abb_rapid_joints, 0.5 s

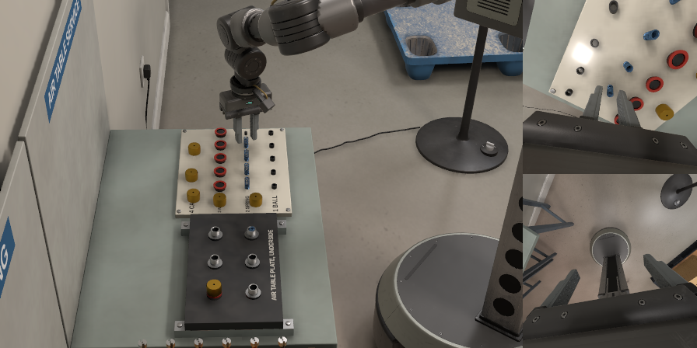R joints 122 10 -84 137 -73 29 -137, 310 -65 1236, 0 0 -100, 0 -100 0, 110. L joints 73 62 -101 88 -64 -7 -97, 453 501 896, 0 0 -100, 52 85 0, 26. Torso joints 869. Camera -546 1775 2088, 47 -62 -63, -80 -60 1
T_ROB_R: MoveAbsJ [122.1,9.9,-84.2,136.7,-72.7,29.2,-136.9], vmax, fine, tool0;
T_ROB_R: g_MoveTo 110.0;
T_ROB_L: MoveAbsJ [72.6,62.4,-100.7,88.3,-63.6,-7.2,-96.5], vmax, fine, tool0;
T_ROB_L: g_MoveTo 26.1;
Set_torso [868.7];

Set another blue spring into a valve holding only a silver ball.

T_ROB_L: MoveAbsJ [72.6,62.5,-100.7,88.3,-63.6,-7.1,-96.6], vmax, fine, tool0;
T_ROB_L: g_MoveTo 11.7;
